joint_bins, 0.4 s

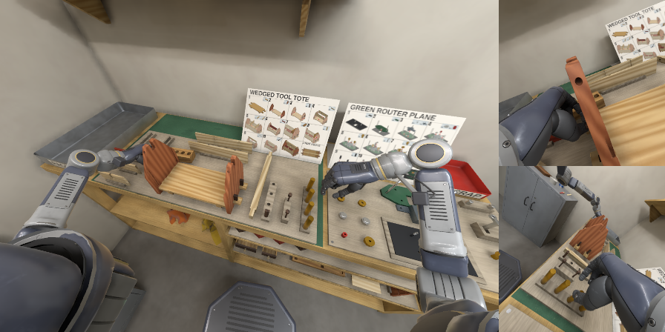R joints 54 49 -48 95 91 -105 -57, 424 -195 173, 0 18 -98, 4 98 18, 11, tips 15 29 124, 15 66 125, 7 43 74, -10 40 66, -21 39 59. L joints 86 61 -77 70 105 -52 -37, 526 461 104, 26 -36 -90, -95 7 -31, 0, tips 15 -36 124, 16 -57 125, 7 -45 64, -11 -43 57, -22 -41 52. Torso joints 625. Base. Head 9 49. Camera 110 12 623, 65 10 -75, 15 -99 0

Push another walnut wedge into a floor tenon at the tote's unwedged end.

128 127 127 128 127 128 127 30 128 128 128 128 128 128 128 128 128 128 128 128 128 128 128 115 146 119 120 124 123 149 0 128 128 128 128 128 128 128 128 128 128 128 128 128 128 128 129 128 128 128 128 128
